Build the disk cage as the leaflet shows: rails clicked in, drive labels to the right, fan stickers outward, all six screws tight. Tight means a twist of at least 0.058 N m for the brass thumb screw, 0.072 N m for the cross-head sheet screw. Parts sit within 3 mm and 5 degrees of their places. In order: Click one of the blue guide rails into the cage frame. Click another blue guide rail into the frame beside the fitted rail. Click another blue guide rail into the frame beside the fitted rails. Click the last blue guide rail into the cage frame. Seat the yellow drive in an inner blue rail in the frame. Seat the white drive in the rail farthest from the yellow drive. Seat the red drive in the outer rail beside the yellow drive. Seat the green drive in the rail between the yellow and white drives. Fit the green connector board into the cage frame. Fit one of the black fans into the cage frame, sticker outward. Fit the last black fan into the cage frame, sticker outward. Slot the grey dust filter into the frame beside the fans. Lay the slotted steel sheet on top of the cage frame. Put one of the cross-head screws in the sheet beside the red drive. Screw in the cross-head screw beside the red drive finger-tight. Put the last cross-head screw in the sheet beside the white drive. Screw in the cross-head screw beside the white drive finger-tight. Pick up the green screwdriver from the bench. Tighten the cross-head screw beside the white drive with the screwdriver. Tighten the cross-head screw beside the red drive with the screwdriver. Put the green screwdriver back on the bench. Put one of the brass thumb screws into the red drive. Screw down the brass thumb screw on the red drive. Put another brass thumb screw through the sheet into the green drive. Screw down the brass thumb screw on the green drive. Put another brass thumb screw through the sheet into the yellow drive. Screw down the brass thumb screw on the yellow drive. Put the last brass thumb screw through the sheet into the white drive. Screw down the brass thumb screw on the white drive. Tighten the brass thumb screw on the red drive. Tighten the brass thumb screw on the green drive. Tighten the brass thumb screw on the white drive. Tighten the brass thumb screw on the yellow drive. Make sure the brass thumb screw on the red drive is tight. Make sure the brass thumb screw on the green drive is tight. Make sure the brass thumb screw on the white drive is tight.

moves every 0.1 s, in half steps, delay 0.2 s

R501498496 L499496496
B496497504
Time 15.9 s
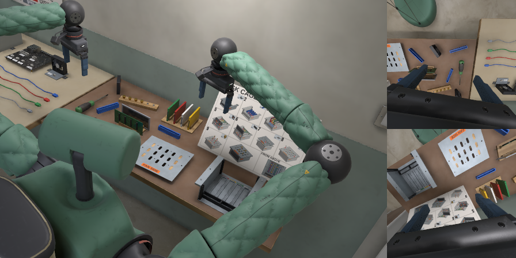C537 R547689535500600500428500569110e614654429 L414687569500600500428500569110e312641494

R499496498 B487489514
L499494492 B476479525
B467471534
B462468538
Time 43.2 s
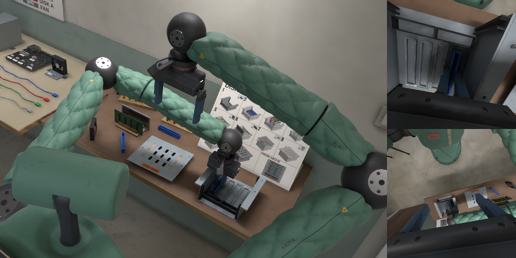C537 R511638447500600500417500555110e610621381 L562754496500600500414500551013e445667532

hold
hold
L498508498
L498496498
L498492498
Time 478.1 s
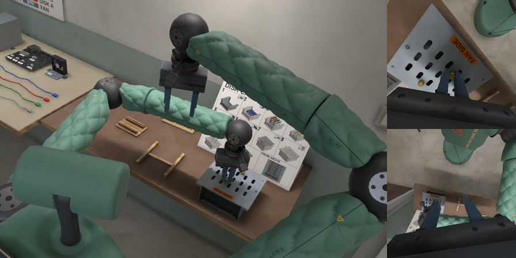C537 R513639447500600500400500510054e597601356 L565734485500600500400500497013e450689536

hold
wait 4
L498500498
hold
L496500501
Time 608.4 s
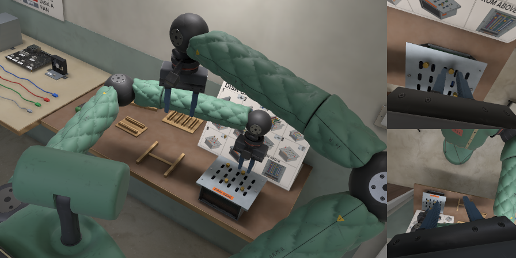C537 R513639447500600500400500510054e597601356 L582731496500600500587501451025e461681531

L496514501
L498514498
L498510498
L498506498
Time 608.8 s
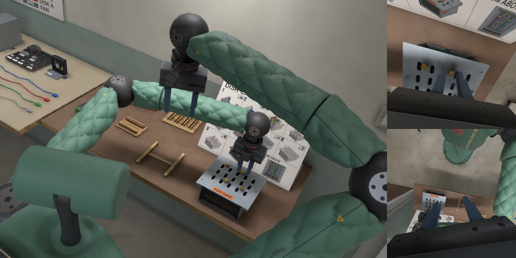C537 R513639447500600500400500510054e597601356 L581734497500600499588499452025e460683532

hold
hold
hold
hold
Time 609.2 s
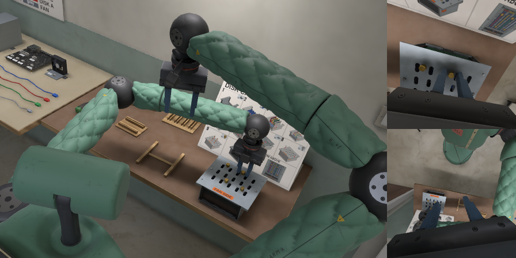C537 R513639447500600500400500510054e597601356 L581735496500600499588500452025e460684532

L496498499500500500475
hold
hold
L498496500
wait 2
L498496500500536500500e506508499
L498496500500574500500
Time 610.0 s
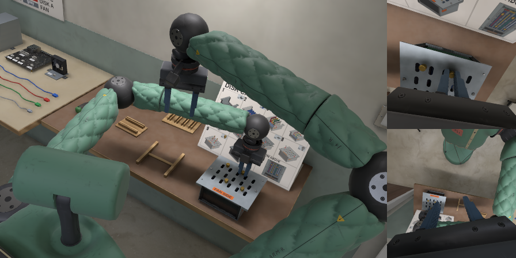C537 R513639447500600500400500510054e597601356 L581736496500600499588500452013e460684532

L498496500500584500500e504520501
L498496500500580498500
L498496498500550498500
L496496499500520500500
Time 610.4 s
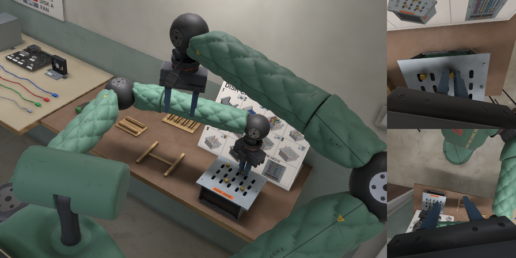C537 R513639447500600500400500510054e597601356 L581736496499600499553500416013e460686532

L496496499500504500500
hold
L496496499500500500512
hold
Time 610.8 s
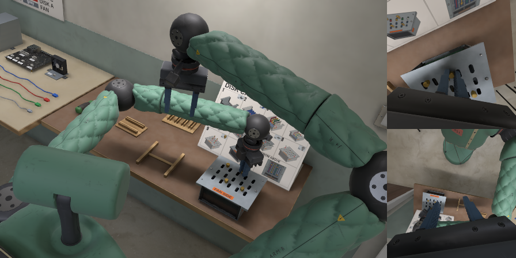C537 R513639447500600500400500510054e597601356 L581736496500600499540500408013e461687532

hold
hold
hold
hold
L497478492e504492497
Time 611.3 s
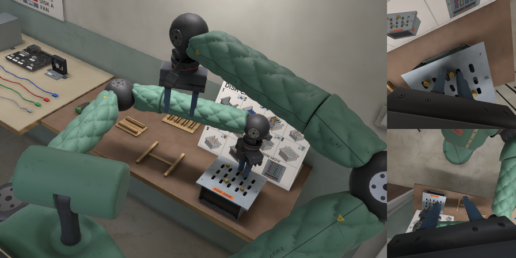C537 R513639447500600500400500510054e597601356 L581735496500600499540500408025e460687532

L495460481500494500500e509478493
L491464451502474500500
L486482423502454500500
L488490423500452500500
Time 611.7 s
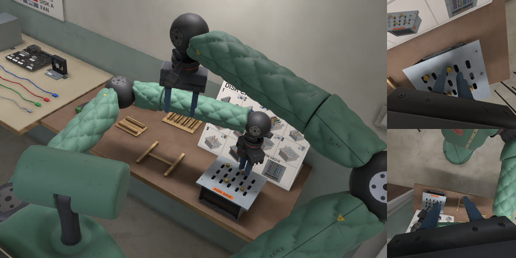C537 R513639447500600500400500510054e597601356 L580730491500600500548500412025e461682531

L488494433500458500500
L492504459500476500500e513496494
L495510479500490500500e506506499
L495506493e502512502
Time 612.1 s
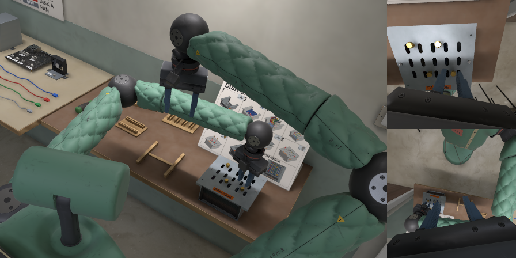C537 R513639447500600500400500510054e597601357 L579730477500600501571501430025e464680529

hold
L498496500
hold
hold
hold
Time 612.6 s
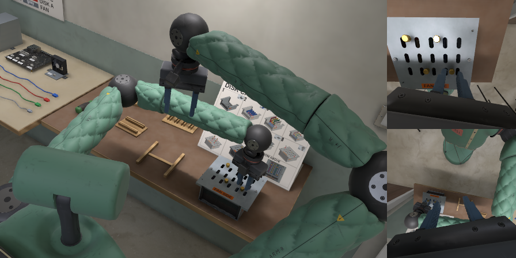C537 R513639447500600500400500510054e597601357 L578731476500600500572501431025e465680529

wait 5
L496504501500500498500
L496510499
L496514499
L498514498
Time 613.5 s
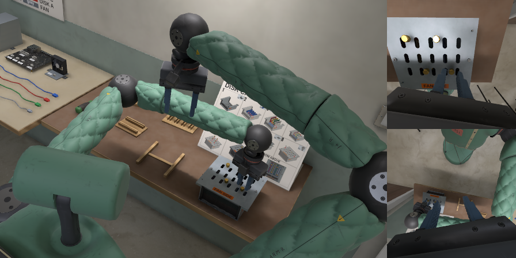C537 R513639447500600500400500510054e597601356 L578732476500600500572500431025e464681530

L498510498
L498504498
hold
L496498499
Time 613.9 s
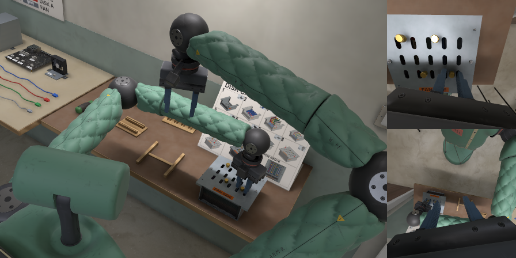C537 R513639447500600500400500510054e597601356 L578735476500600500572500431025e464683530

hold
hold
L498498500500502500475
hold
hold
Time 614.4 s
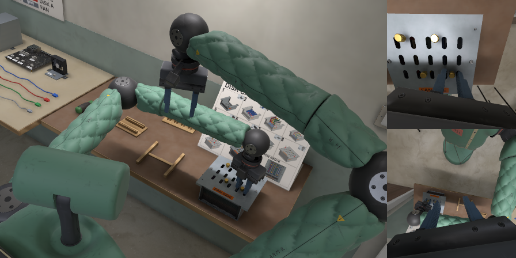C537 R513639447500600500400500510054e597601356 L578736476500600500572500431025e464683530

hold
hold
hold
L496496499500536500500
L496496499500572500500e504518501
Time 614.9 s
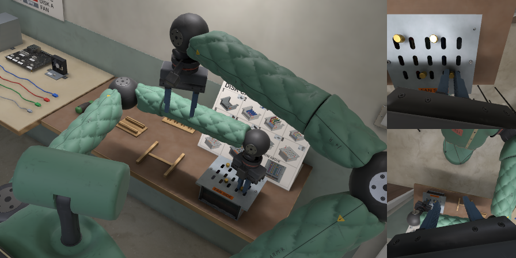C537 R513639447500600500400500510054e597601357 L578736476500600500572500430013e464683530

L496496499500584500500
L498496500500580500500e502518502
L498496500500550500500
L498496500500518500500
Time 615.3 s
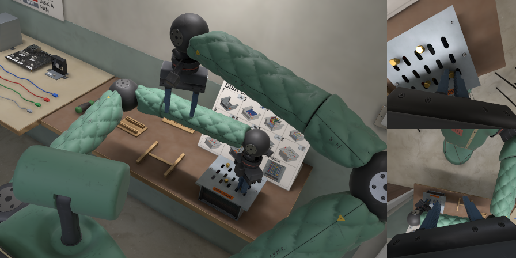C537 R513639447500600500400500510054e597601357 L578736476500600500522500402013e465686530

hold
hold
L498496500500500498512
hold
hold
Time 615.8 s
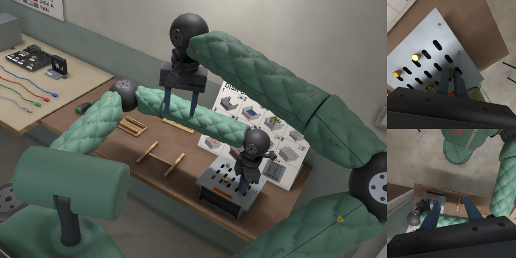C537 R513639447500600500400500510054e597601357 L578736476500600500515500401013e465686530

hold
hold
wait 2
L496462499500500500535
L492424499
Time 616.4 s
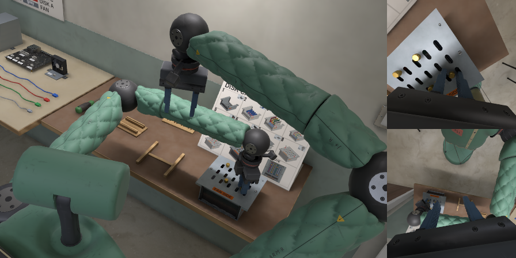C537 R513639447500600500400500510054e597601356 L578735476501600500515500401025e464686530

L470398501e482452499
L442396503e458450506
L422402506e441458513
L420424506e440476515
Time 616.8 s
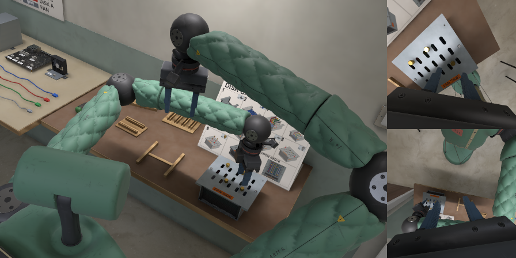C537 R513639447500600500400500510054e597601357 L572716477501600500515500401060e459676531

L436444506e453486511
L460466502e473492506
L482484499
hold
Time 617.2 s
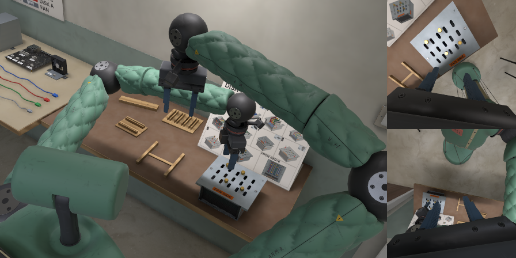C537 R513639448500600500400500510054e597601356 L559703478501600500515500401060e448670533

L498498498
hold
hold
hold
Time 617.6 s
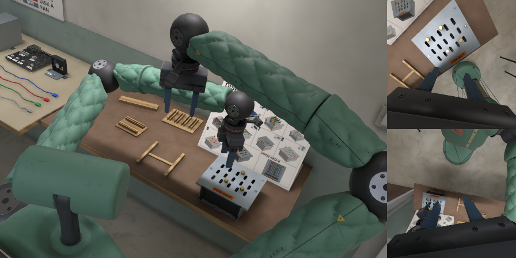C537 R513639447500600500400500510054e597601357 L558703478500600500515499401060e447670533

hold
hold
hold
hold
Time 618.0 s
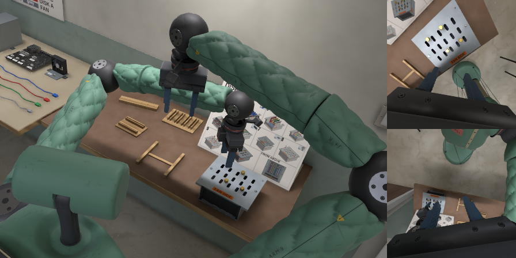C537 R513639447500600500400500510054e597601356 L558703478500600500515499401060e447670533

hold
hold
hold
hold
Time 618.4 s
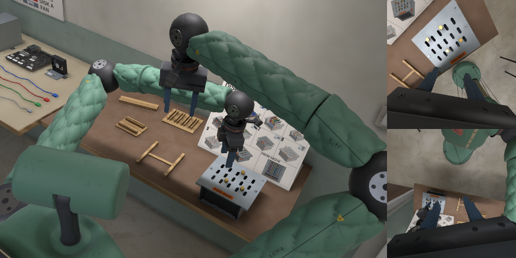C537 R513639447500600500400500510054e597601356 L558703478500600500515499401060e447670533

done
